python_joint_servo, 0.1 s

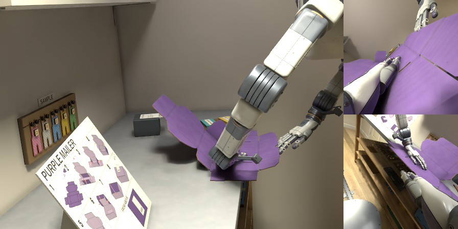R joints -41 31 -47 117 -43 -31 52, 127 -45 767, 4 15 -99, 88 47 11, 29, tips 55 104 74, 27 143 97, 4 153 102, -18 143 99, -40 122 85. L joints 44 40 -104 78 -10 29 40, 373 72 748, 7 -43 -90, 6 90 -42, 30, tips 56 -104 74, 27 -144 97, 5 -153 102, -18 -145 98, -40 -122 85. Torso joints 815. Base. Camera 248 1558 1335, 21 -95 -23, -98 -19 -8
right.servo_j([-0.715, 0.533, -0.813, 2.035, -0.753, -0.536, 0.910])
right.gripper.move(0.029)
right.move_thumb(0.055, 0.104, 0.074)
right.move_index(0.027, 0.143, 0.097)
right.move_middle(0.004, 0.153, 0.102)
right.move_ring(-0.018, 0.143, 0.099)
right.move_little(-0.040, 0.122, 0.085)
left.servo_j([0.773, 0.692, -1.818, 1.370, -0.168, 0.512, 0.694])
left.gripper.move(0.030)
left.move_thumb(0.056, -0.104, 0.074)
left.move_index(0.027, -0.144, 0.097)
left.move_middle(0.005, -0.153, 0.102)
left.move_ring(-0.018, -0.145, 0.098)
left.move_little(-0.040, -0.122, 0.085)
torso.move(0.815)
base.move(0.000, 0.000, 0.000)

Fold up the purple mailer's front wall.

right.servo_j([-0.690, 0.581, -0.851, 2.159, -0.677, -0.657, 0.806])
right.move_middle(0.004, 0.152, 0.103)
right.move_ring(-0.018, 0.145, 0.097)
right.move_little(-0.040, 0.123, 0.086)
left.servo_j([0.768, 0.685, -1.829, 1.367, -0.187, 0.458, 0.680])
left.gripper.move(0.033)
left.move_thumb(0.062, -0.096, 0.082)
left.move_index(0.026, -0.139, 0.102)
left.move_middle(0.004, -0.150, 0.106)
left.move_ring(-0.018, -0.144, 0.098)
